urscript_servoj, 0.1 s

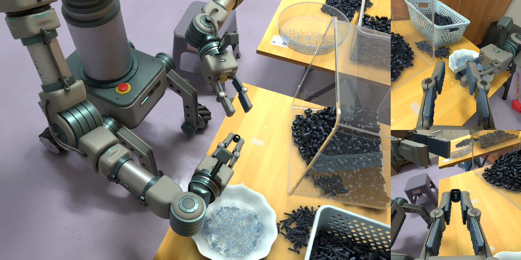R joints 42 19 0 68 97 -99 101, 548 -177 115, -3 99 -17, 98 -1 -21, 14. L joints 61 20 -82 111 -24 -51 82, 527 -124 178, 76 -59 -25, -56 -80 20, 33. Torso joints 106. Camera 736 -632 841, -32 50 -81, 86 50 -3
servoj([0.7271, 0.3246, 0.0086, 1.1916, 1.6966, -1.7250, 1.7572]) # right
rq_move(218) # right
servoj([1.0672, 0.3491, -1.4375, 1.9424, -0.4188, -0.8946, 1.4367]) # left
rq_move(166) # left
set_torso([0.106])

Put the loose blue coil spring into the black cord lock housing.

servoj([0.6962, 0.3716, -0.0499, 1.3419, 1.5631, -1.6673, 1.7767]) # right
rq_move(255) # right
servoj([1.2086, 0.4051, -1.4662, 2.0481, -0.0522, -1.0541, 1.3187]) # left
rq_move(149) # left
